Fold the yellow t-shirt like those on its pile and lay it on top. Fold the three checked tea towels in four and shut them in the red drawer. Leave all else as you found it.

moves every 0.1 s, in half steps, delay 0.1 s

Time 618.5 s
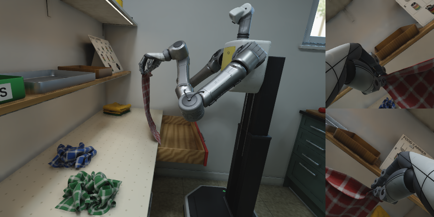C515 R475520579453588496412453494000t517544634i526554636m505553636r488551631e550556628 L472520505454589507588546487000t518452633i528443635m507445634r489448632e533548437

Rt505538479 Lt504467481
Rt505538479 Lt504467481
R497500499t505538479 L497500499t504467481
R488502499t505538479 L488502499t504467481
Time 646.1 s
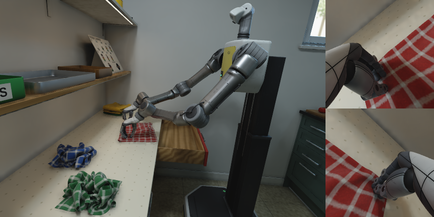C515 R435625583495600499401495484000t519551633i525556636m505542631r488552632e544556617 L450625521497600500600503499015t516465634i525434636m507434635r489433631e546567465

Rt504534480
Rt504534480
Rt504534480
Rt504534480
Rt504534480
R497498499t504534480 L499502498
R495500498t504534480 L497502497
R490500498t504534480 L492502497
R487500500t504534480m500498499 L489500496t500499500
R486498498t504534480 L489500496
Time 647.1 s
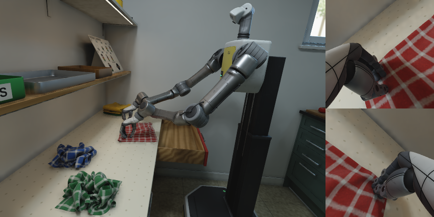C515 R434625583495600499401495485000t519551633i525556636m505542631r488552632e543556616 L449625521497600500600503499016t516467634i525434636m507434635r489433631e545566465

R486498498t504534480 L488502497t500498500
R485498496t504534480 L489500496
R488498497t504534480 L489500496t501496499
R490498498t504534480 L492500497
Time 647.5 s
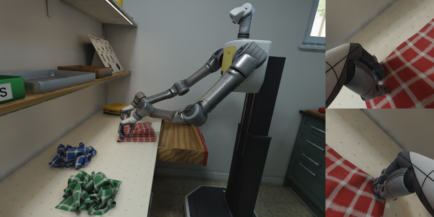C515 R431625583495600499401495485000t519551633i525556636m505543631r488552632e540554613 L446625521497600500600503499017t516467635i525434636m507434635r489433631e543565466

R495498498t504534480 L497500497t501496499
Rt504534480 L499500498
Rt504534480
Rt504534480
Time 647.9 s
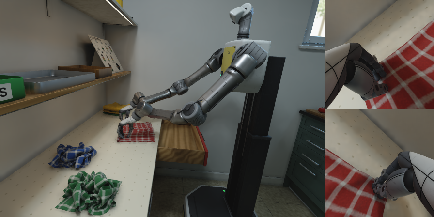C515 R429625583495600499401495485000t519551633i525556636m505543631r488552632e538553611 L445625520497600500600503499014t516464634i525434635m507434635r489433631e542565467

Rt504534480 Lt500499500
R502496499t504533481i494475488m500498498 L502496499t500501500i500498500m500498500r500498500
R504482498t501518490i497486494m500508502r500507501 L502482499t499505500i500494500m500494500r500494500
R504466498t497491499i499505499m501521504r500518501 L504468498t498510500i500491500m500491500r500491500
R507452497500498500500t496474502i500516500m501533507r500523501 L508454499t498510500i500492500m500492500r500492500
R510446498500494500500t496475502i498518499m501526504r500514499 L512446501500506500500i500495500m500495500
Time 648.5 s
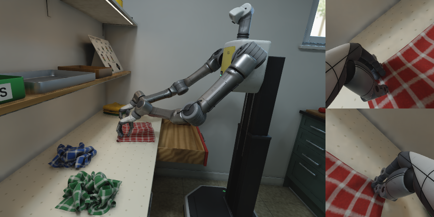C515 R429622583495600499401495485000t519551632i527558636m505549632r488559632e539553613 L445622520496600500600504499024t515469634i525428635m507428635r489428631e542564466

R514448498500486500500t497482501i499515499m500515500r500509499 L517446503500516500500
R519450498500478500500i499506499 L524452504500524500500
R523452496499474498500i500502500 L531454506499528498500
R525454497499472498500 L537454509499528498500
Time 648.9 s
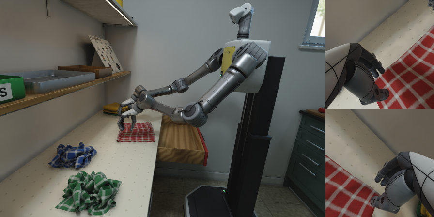C515 R431611582494600499403494475034t515526634i525576635m506576635r488576632e540550622 L448611521496600501599504489035t514475634i525424635m507424635r489423631e543564460

R530456497499472498500 L548456513500528500500e498492461
R537460499501474497500 L556460516500528500500e500492461
R540464497501474497500 L564464519499528498500
R545468497499472498500 L572468522501528497500
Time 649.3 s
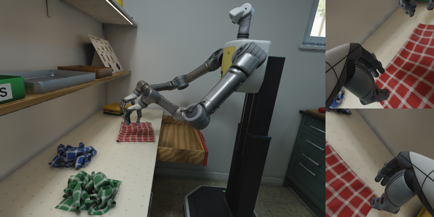C515 R438602582495600499410495456036t514525634i525576635m506577635r488577632e542545632 L458602524496600501595504469036t514475634i525424635m507423635r489423631e543563451

R548472498499472498500 L580474525501530497500
R549476497499474498500 L584480525499528498500
R549484497499476498500 L582486526499526498500
R545490497499480498500 L576492522501522497500
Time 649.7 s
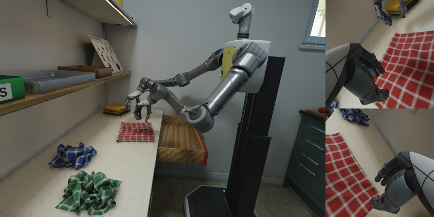C515 R447596582496600498421496439036t514525634i525576635m506577635r488577632e545540642 L474596530496600501586504450036t514475634i525424635m507423635r489423631e547564445

R534494498499484498500 L558494517502516499500
R523498498499488498500 L541498512499512498500
R513500499 L522500505499506498500
hold
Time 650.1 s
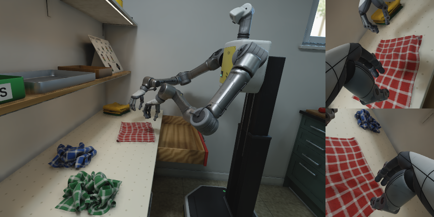C515 R455595581496600498429496430036t514525634i525576635m506577635r488577632e548538647 L487595534496600501579504439036t514475634i525424635m507423635r489423631e550566442

hold
L502498499
R504496498
hold
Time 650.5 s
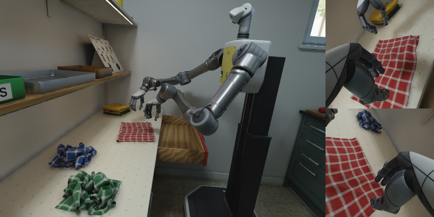C515 R455595581497600497429496430036t514525634i525576635m506577635r488577632e548538647 L487595534497600501579503438036t514475634i525424635m507423635r489423631e551566442

hold
L503498501
hold
hold
hold
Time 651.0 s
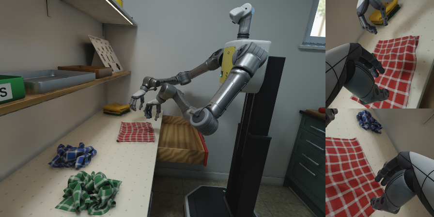C515 R455595581497600497429496430036t514525634i525576635m506577635r488577632e548538647 L487595534497600501579503438036t514475634i525424635m507423635r489423631e550566443

R501504497 L504504498
R501518497e492510497 L503516497e494512496
R504534498e493528499 L501534497e494530496
R502544499e496544495 L502546499e497542499
R502546499e497546493 L502548499e501544502
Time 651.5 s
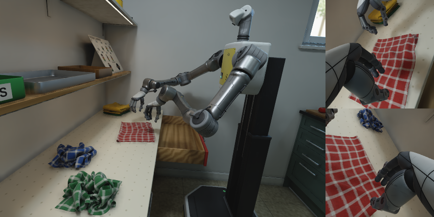C515 R455600581497600498429496430036t514525634i525576635m506577635r488577632e548541647 L488599534497600501579503438036t514475634i525424635m507423635r489423631e550569442

R504542498e495542494 L502542499e501542502
R504538498e496540495 L502538499e498540501
R502528499e495536498 L502530499e494536501
R502512499e493522499 Le493524499
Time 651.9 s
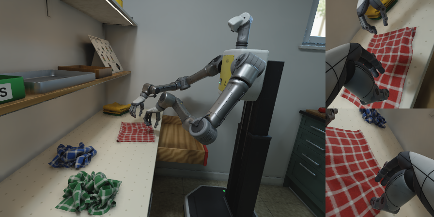C515 R455610581497600497429496430036t514525634i525576635m506577635r488577632e548550647 L488609534497600501579503438036t514475634i525424635m507423635r489423631e551579442

R501500497
hold
hold
hold
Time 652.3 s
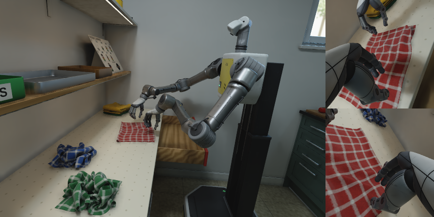C515 R455611581497600497429496430036t514525634i525576635m506577635r488577632e548553647 L487611534497600502579503438036t514475634i525424635m507423635r489423631e550582442

hold
B507502505
B518507515
B529512524
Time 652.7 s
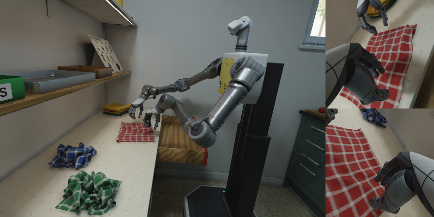C515 R453611579496600497430495429036t514525634i525576635m506577635r488577632e546553646 L486611533497600501579503439036t514475634i525424635m507423635r489423631e549582441

R494504492501500497500 B535514528
B534513528
B526510522
B514506512
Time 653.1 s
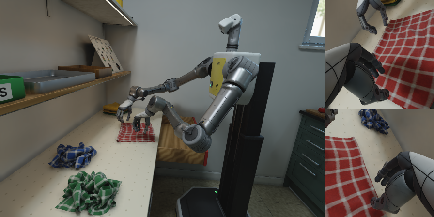C515 R434612558498600497436497423036t514525634i525576635m506577635r488577632e523553634 L470612515498600501584503446036t514475634i525424635m507423635r489423631e542582431

hold
hold
hold
hold
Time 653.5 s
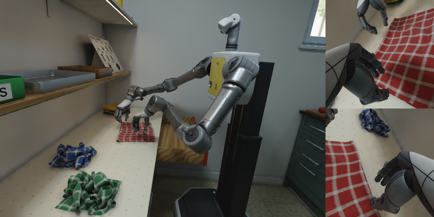C515 R433611557497600497437496423036t514525634i525576635m506577635r488577632e518553632 L471611513497600501585504447036t514475634i525424635m507423635r489423631e541582427

L496504495
hold
hold
hold
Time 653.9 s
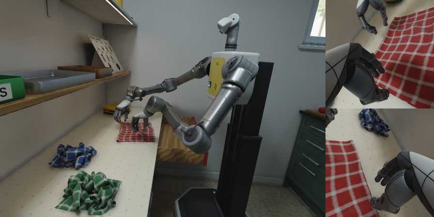C515 R432612556498600497437496423036t514525634i525576635m506577635r488577632e518553631 L469612512497600501585503447036t514475634i525424635m507423635r489423631e541582428

hold
R503500488500494500500 L506500499500506500500
R505500473502488499500 L511502499500512500500
R506500460502484499500 L514502498500518500500
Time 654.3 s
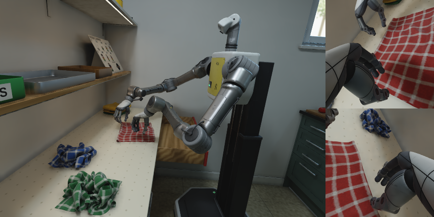C515 R433612555498600497439496421036t514525634i525576635m506577635r488577632e517553631 L470612513497600501583503444036t514475634i525424635m507423635r489423631e541582427

R508502450502480499500 L519502498502524499500
R509502443503476501500 L522502501502528499500
R510502440503472501500 L524504500503528501500
R511504438502472499500 L524504500502528499500
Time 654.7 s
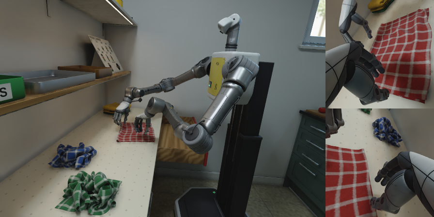C515 R434613544499600499453498412036t514525634i525576635m506577635r488577632e513552625 L474612513497600502571503430036t514475634i525424635m507423635r489423631e541579422

R509504439502474499500 L524504500500530500500
R510504440504474498500 L522504501500530500500
R511502438502472499500 L523504503502530499500
R511502438503472501500 L525504502502530499500
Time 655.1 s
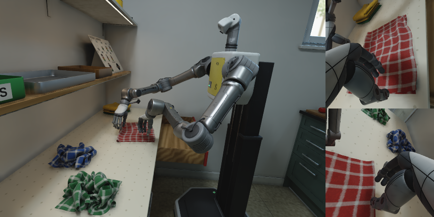C515 R436614531500600500472500404036t514525634i525576635m506577635r488577632e506551615 L479614513497600503554503416036t514475634i525424635m507423635r489423631e539575417

R510504440503472501500 L522504501502530499500
R510502440502474499500 L522504501502530499500
R510502440502474499500 L522504501502530499500
R508502446502476499500 L522504501500526500500
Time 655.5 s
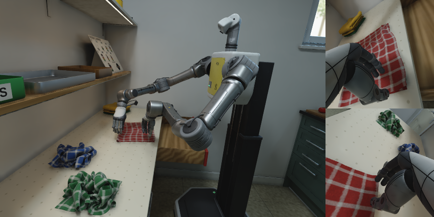C515 R438615518500600502492502400036t514525634i525576635m506577635r488577632e501550603 L484615514498600504534505406036t514475634i525424635m507423635r489423631e536569413

R508502455502480499500 L518504501500522500500
R508500465503484501500 L514502502499518498500
R507498477503488501500 L512500501499512498500
R506500489 L507498501502506499500
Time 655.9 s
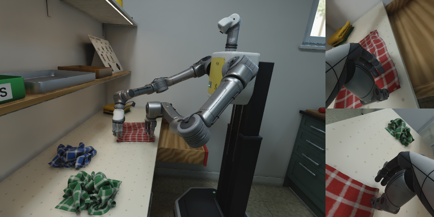C515 R439616508499600504507504400036t514525634i525576635m506577635r488577632e497549591 L487616514499600504519504402036t514475634i525424635m507423635r489423631e533565411

hold
hold
hold
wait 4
R502504504498500501500 L502506504498502501500
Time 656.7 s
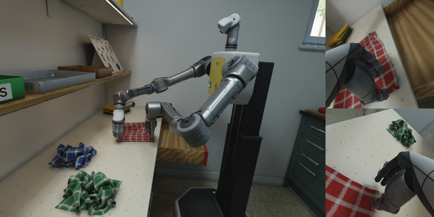C515 R439616507500600504508504400036t514525634i525576635m506577635r488577632e497549589 L488616514499600505517505402036t514475634i525424635m507423635r489423631e533564410

R502510504497498499500 L502514504
R502514504497498499500 L504516505498504501500
R503514503 L504516505
R504516505498500501500 L504516505499504498500
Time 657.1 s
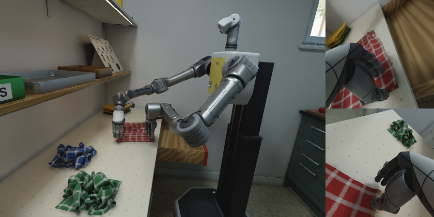C515 R439618508500600502509502400036t514525634i525576635m506577635r488577632e497550589 L488619515499600504515504401036t514475634i525424635m507423635r489423631e533565411

R503514503496498502500 L504514505
L502508504
hold
hold
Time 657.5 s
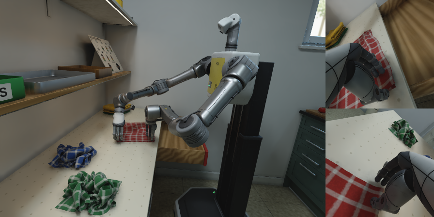C515 R439622508500600501510501401036t514525634i525576635m506577635r488577632e498552589 L488622515500600503514503401036t514475634i525424635m507423635r489423631e532566413

hold
R501504502 L503502501
R501514502 L503512501
R503518501 L503518501
R504518500 L500518500
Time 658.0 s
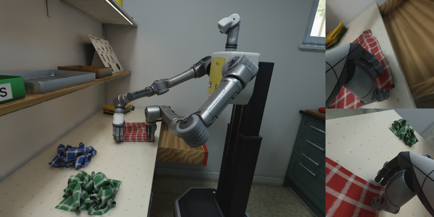C515 R439623508500600501510501401036t514525634i525576635m506577635r488577632e499552588 L488623515500600504514504401036t514475634i525424635m507423635r489423631e533566413

R503514501 L501514502
R503510501500500500500 L503510501
L502508499
R503508503i500501500 L502506499500500500500t500499500
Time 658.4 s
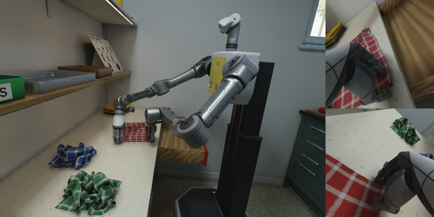C515 R439625508499600501510501401036t514524634i525576635m506577635r488577632e499553586 L488625516500600503514503401036t514476634i525424635m507424635r489423631e533567414

R503506503t500501501
hold
hold
hold
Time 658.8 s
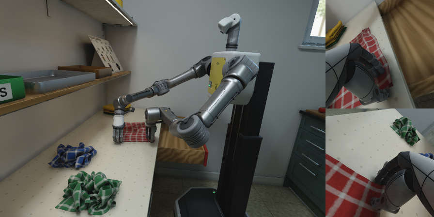C515 R439625508499600501510501401036t514525634i525577635m506577635r488577632e499553586 L488625515500600503514503401036t514476634i525424635m507424635r489423631e533567414

Li500499500
hold
Li499499500
Rt501504500i500497500m500497500r500496500 Lt500497500i500503500m500503500r500503500
R502506505t501508500i500494500m500494500r500492500 L502504504t501494500i500507500m500507500r500507500
R501506508t502511500i500491500m500491500r500490500 L501504506t502490500i500510500m500510500r500509500
R503506507t502513500i500489500m500489500r500492500 L501506506t502487500i500512500m500511500r500510500
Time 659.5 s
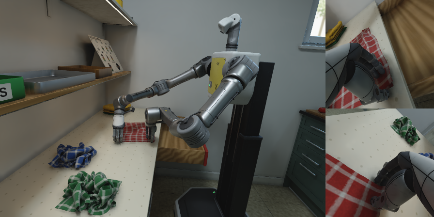C515 R439625509499600502510502401029t515527635i525572635m506573635r488571632e499553586 L488625516500600503514503401032t514476634i525427636m507428635r489428631e533567414

R503506507t501508498i500497499m500499499r500497500 L501506506t502487500i500506500m500505500r500505500
R504508505t503525492i498489496m500494498r500496500 L501506506t501494500i500507500m500505500r500505500
R504506505t505538484i497482493m500490496r500495500 L502504505t501494499
R504504505t505538482i498480493m500488496 L501506508t501489497i499506498m500502499r500505500
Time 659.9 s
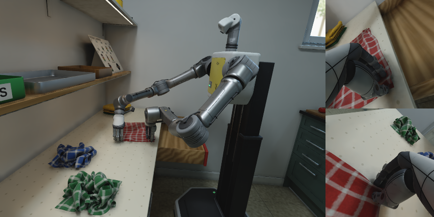C515 R439626510499600501510501401005t517543632i524562633m506565634r488564632e499553587 L488625517500600503514503401016t515468635i525435636m507437635r489436631e532567415

R503502507t503528486 Lt503477492i498512495m500505497r500506500
R503504507t503526486i498484493 L502504505t503471489i497515494m499507497
R501506508t502524488i496485494m500491497r500498500 L503504507t502478492i498511496m499506498
R501506511t502521490i496487495m500492497 L501506506t501483493i499508497m500505498
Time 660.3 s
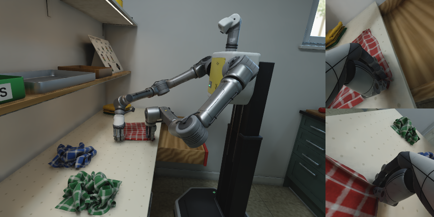C515 R439626511500600501510501401000t518547631i526561634m506564634r488561632e499553588 L488625519500600504514504401000t517457633i524442634m506439634r489442631e532568416

Rt501518492i498488496m499493498 L500506504t501485494i499507497m500505498r500501500
R500508509t501515493i499489496 Lt501488496i499506498m500504499
Rt501513495i499490497m499494499r500499500 Lt500491497i500504499m500503499
Rt500511496i498491497m500495499 Lt500492497
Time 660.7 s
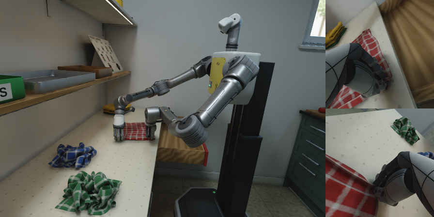C515 R439626511500600500510500401000t518546632i525561634m506563635r488559632e500553589 L487625519500600504514504401000t517457633i524442634m506439635r489443631e532568417

Rt500510497i498492498 Lt500494498i500503499r500501500
Rt500509497 Lt500495499i500502500m500502500
Rt500507498i499493498m500496499 Lt500496499i500501500
Rt501516493i498488495m500493497r500499500 Lt501487496i499505498m500504499
Rt503528486i497481492m500489496 Lt503474488i498513494m499508496r500501500
Rt503530484i497480491m500488495 Lt504466483i497518492m499511495
Rt503530484 Lt504466482
Rt503530483i496479491 Lt504467483
Rt503530483m499487495r500499500 Lt504466482i495518491m500512495r500502500
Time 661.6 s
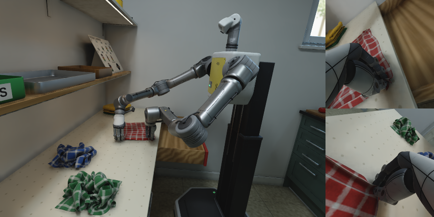C515 R439626511500600500510500401000t518547632i526561635m507563635r488557632e499553589 L487625519499600504514504401000t518456633i526443634m506440635r489444632e532568417

Rt503530484 Lt504466482
Rt503530483 Lt504466482
Rt504531483 Lt504465481m499512494r500502499
Rt504531483i502478490 Lt504465481i494518491
Rt504531483 Lt504465481
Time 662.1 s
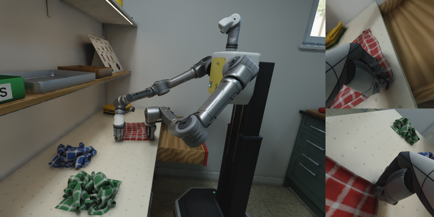C515 R439625511500600500510500401000t518547632i519562635m506561635r488556632e499553589 L487625519499600504514504401000t518456633i526443634m507440635r489445632e532568417

Rt504531483r500499500 Lt504465481
R502504504t504532482i491482492m499487494 L504500500t504465481i493516492m498513494
R502498504t504532483i490484493 L504494500t504465481
R501486506t504532483 L505484502t504465482i495518491
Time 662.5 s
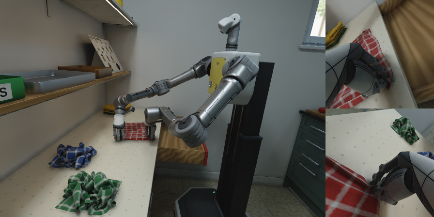C515 R439625512500600500510500400000t518547632i532557634m506562635r488556632e499553589 L487625519499600504514504401000t518456633i526444634m507440635r489445632e532568417

R499474507t504531483i491483492r500499500 L506472504t504466482i501521490
R499464507t503529483i493479490 L506466504t504466482i502522490
R500460509t503529483i494478490m500489495 L504462505t504467482
R501462511t503529484 L503464507t504467482r500501500
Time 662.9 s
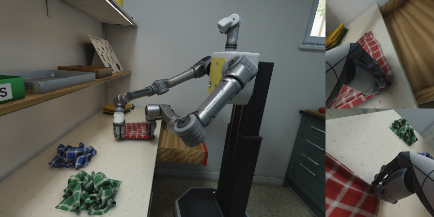C515 R439621513500600501510501401000t519550632i529560635m506560635r488555632e499552592 L488620520500600504514504401000t518454633i523441635m505442635r489446631e530566416

R499466512t503530484i492480491 L501468511t504467482
R500472509t503529484i495478490 L501476511t504467482
R500480509t503529483i496476489m500489495 L502482510t504467482
R500486504t503530483r500499500 L502488505t504467482
